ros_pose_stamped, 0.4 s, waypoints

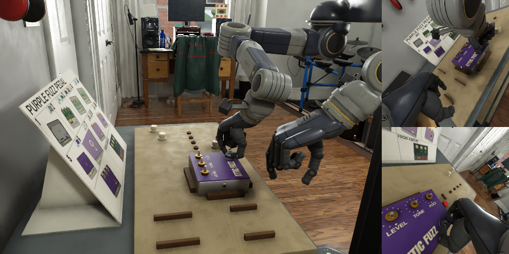R 437 -11 61, -2 2 -100, 35 -94 -3, 12, tips 18 30 107, 16 70 112, 7 43 74, -10 40 66, -22 39 60. L 397 225 131, 2 -1 -100, -91 42 -2, 28, tips 15 -17 124, 15 -76 125, 6 -43 74, -10 -40 66, -21 -39 59. Base. Camera 669 680 405, -17 -93 -34, -99 17 1
right_pose: {position: {x: 0.4368, y: -0.0110, z: 0.0615}, orientation: {x: -0.984, y: -0.176, z: 0.007, w: 0.013}}
right_gripper: {position: 0.0119}
right_thumb: {thumb_x: 0.0183, thumb_y: 0.0296, thumb_z: 0.1073}
right_index: {index_x: 0.0162, index_y: 0.0698, index_z: 0.1123}
right_middle: {middle_x: 0.0065, middle_y: 0.0431, middle_z: 0.0744}
right_ring: {ring_x: -0.0102, ring_y: 0.0404, ring_z: 0.0661}
right_little: {little_x: -0.0216, little_y: 0.0390, little_z: 0.0598}
left_pose: {position: {x: 0.3973, y: 0.2254, z: 0.1312}, orientation: {x: -0.541, y: 0.841, z: -0.010, w: 0.005}}
left_gripper: {position: 0.0276}
left_thumb: {thumb_x: 0.0149, thumb_y: -0.0172, thumb_z: 0.1242}
left_index: {index_x: 0.0148, index_y: -0.0762, index_z: 0.1255}
left_middle: {middle_x: 0.0065, middle_y: -0.0433, middle_z: 0.0744}
left_ring: {ring_x: -0.0096, ring_y: -0.0398, ring_z: 0.0659}
left_little: {little_x: -0.0212, little_y: -0.0387, little_z: 0.0592}
base: {forward: 0.0000, left: 0.0000, turn_left: 0.000}

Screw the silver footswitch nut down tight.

right_pose: {position: {x: 0.4385, y: -0.0122, z: 0.0659}, orientation: {x: -0.941, y: -0.338, z: 0.003, w: 0.012}}
right_gripper: {position: 0.0166}
right_thumb: {thumb_x: 0.0166, thumb_y: 0.0241, thumb_z: 0.1066}
right_index: {index_x: 0.0172, index_y: 0.0687, index_z: 0.1083}
right_middle: {middle_x: 0.0065, middle_y: 0.0431, middle_z: 0.0745}
right_ring: {ring_x: -0.0102, ring_y: 0.0405, ring_z: 0.0662}
right_little: {little_x: -0.0213, little_y: 0.0390, little_z: 0.0599}
left_pose: {position: {x: 0.3974, y: 0.2260, z: 0.1312}, orientation: {x: -0.541, y: 0.841, z: -0.010, w: 0.005}}
left_gripper: {position: 0.0275}
left_thumb: {thumb_x: 0.0150, thumb_y: -0.0178, thumb_z: 0.1244}
left_middle: {middle_x: 0.0065, middle_y: -0.0433, middle_z: 0.0746}
left_ring: {ring_x: -0.0097, ring_y: -0.0398, ring_z: 0.0658}
left_little: {little_x: -0.0210, little_y: -0.0387, little_z: 0.0593}
base: {forward: -0.0001, left: 0.0000, turn_left: 0.000}
